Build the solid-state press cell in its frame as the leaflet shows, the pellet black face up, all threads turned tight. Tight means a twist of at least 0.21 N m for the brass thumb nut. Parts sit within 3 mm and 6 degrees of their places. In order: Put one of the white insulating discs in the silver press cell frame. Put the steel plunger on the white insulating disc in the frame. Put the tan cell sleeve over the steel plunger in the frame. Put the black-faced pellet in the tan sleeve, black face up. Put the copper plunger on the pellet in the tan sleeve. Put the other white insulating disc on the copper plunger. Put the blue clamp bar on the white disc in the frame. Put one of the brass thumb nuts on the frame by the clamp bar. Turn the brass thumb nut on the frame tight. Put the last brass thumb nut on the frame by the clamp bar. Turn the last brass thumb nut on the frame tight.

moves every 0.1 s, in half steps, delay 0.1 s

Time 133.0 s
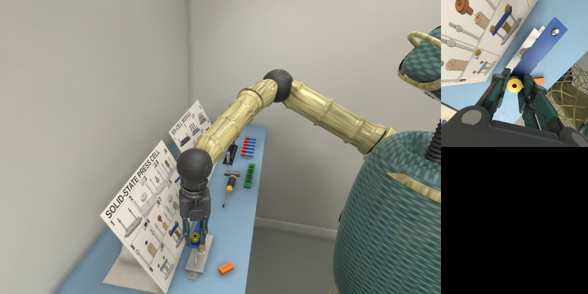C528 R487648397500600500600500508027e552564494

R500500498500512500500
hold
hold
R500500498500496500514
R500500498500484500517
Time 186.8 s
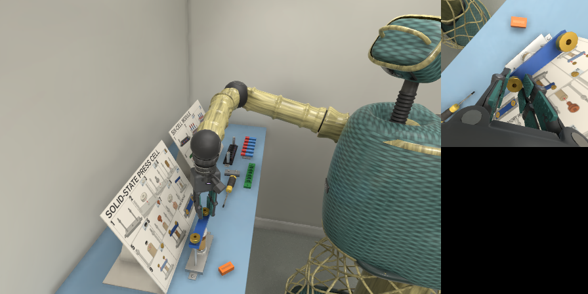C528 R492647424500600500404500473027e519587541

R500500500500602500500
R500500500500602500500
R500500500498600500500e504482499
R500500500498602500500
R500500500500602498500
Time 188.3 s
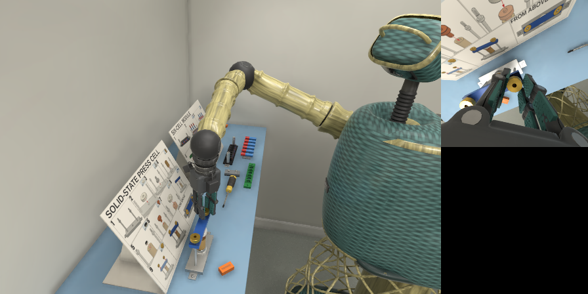C528 R492648425500600500587500550027e524566538

hold
R500500500500502500500
hold
R500500498500500500514
R500500498500496500500
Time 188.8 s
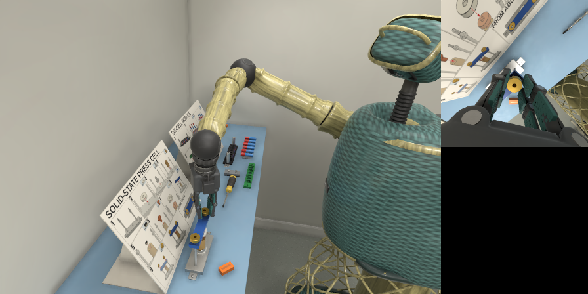C528 R492648425500600500596500528027e525564537

R500500500500482500513
R500500500500446500500
R500500500500412500500e489536509
R500498500500398500500
R500500500500398500500
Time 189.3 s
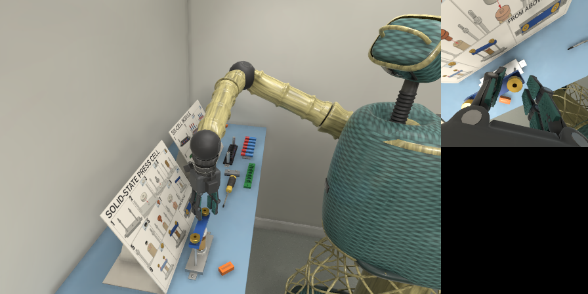C528 R492648424500600500579500562044e523568538

R502500500500400502500
R502500500500400502500e493532507
R500498500500400500500
R498500500502398500500
R500500500502398502500e495524505
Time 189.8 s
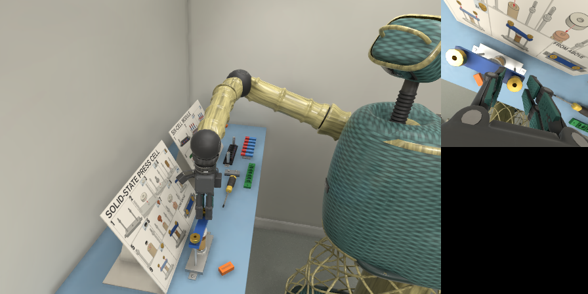C528 R492647425500600500494500600044e521577540

R502500498500400500500
R500502500500400500500
R500500500500398500500e494528503
R502500500500398500500
R500500500500400502500
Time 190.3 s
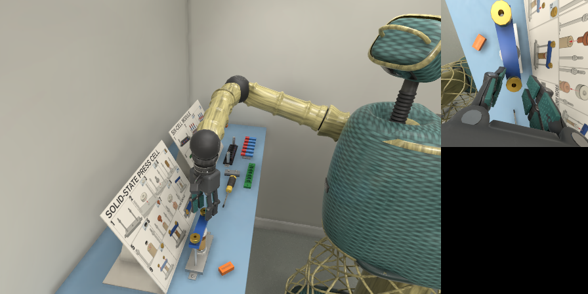C528 R492647425500600500415500552044e520583541

R500500500500400502500
R500500500502400500500e496520499
R500500500502400500500
R500500498500400502500
R500500500500398502500e496522499
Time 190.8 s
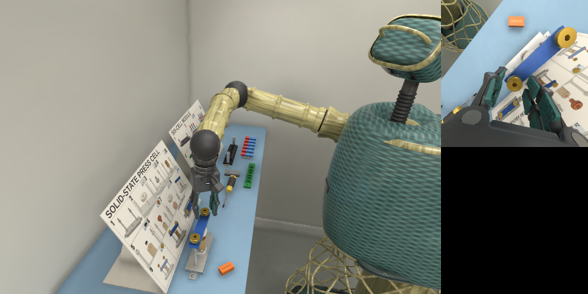C528 R492648425500600500408500460044e519589541

R502500500500398500500
R500500500500400500500
R500500500502400502500e498514498
R502500498502400502500
R500500498500398500500
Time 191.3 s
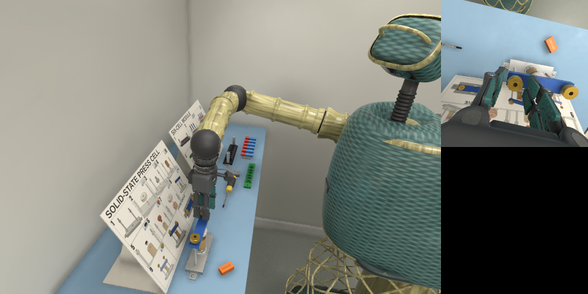C528 R492647425499600500480500402044e518593542

R500498500500398500500e498516500
R500500502500400500500
R500500500500400500478
R500500498502426502500e498512496
R502500498502468502500
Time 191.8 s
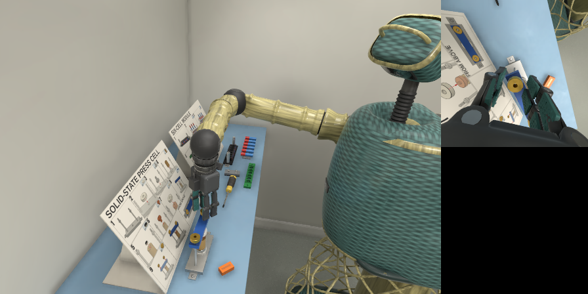C528 R492647425500600499569499428038e518597542

R498500500500492500500
R498500500500500500500
R500500500500528500493
R500500500500570500504
R500500500500594500500
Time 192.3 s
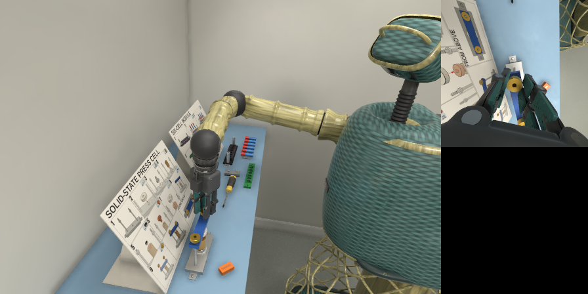C528 R493647424500600500574500433027e518598541

R498500500500600500500e502488504
R498500500500602500500
R498500500500602500500e502486504
R498502500500602500500
R498502500498602500500e502488502
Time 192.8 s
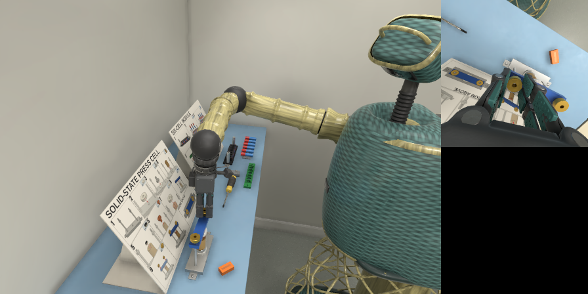C528 R493647424500600500490500401027e518594541

R498502500498602500500
R498500500498602500500
R500500500500602500500e502488500
R500500500500602500500
R500500500498602500500
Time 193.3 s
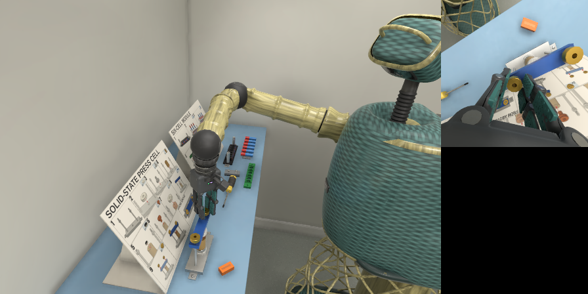C528 R492647424500600501412500452027e519589541

R500500500500602500500
R500500500500602500500e504480501
R500500500500602500500
R500500500500602498500
R500500500500602500500e504482499
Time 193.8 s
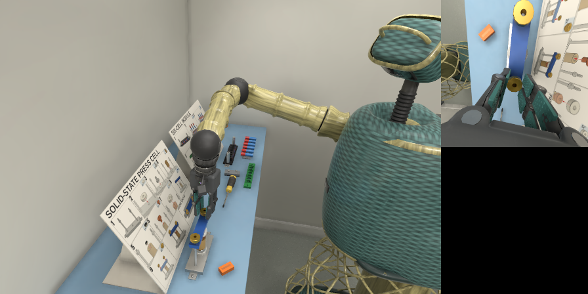C528 R492648424500600500411500545027e520584541

R500500500500592500500
R500500500500568500500
R500500500500544500500
R500500500500536500500
R500500500500534500500
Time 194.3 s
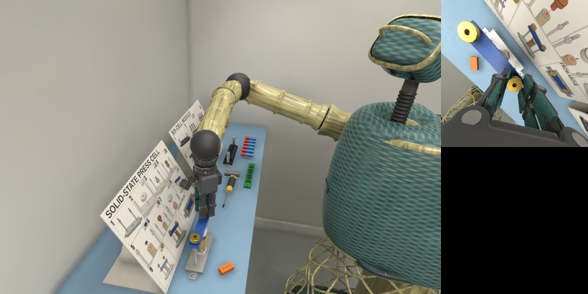C528 R492648424500600500464500593027e521579540

R500500500500534500500
R500500500498534500500
R500500500498546500500e502494502
R500500500500574498500
R500500500500594498500
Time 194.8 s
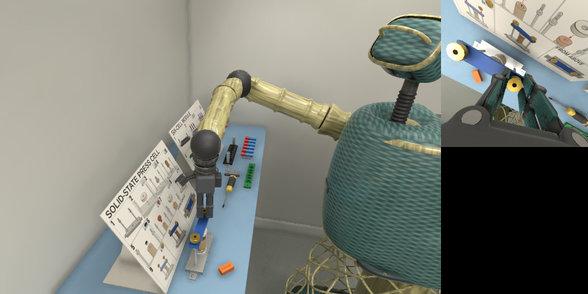C528 R492648424500600500500500600027e522576540

R500502500500600500500e506476497
R500502500500598500500
R500502500500578500500
R500500500500552500500
R500500500500538500500
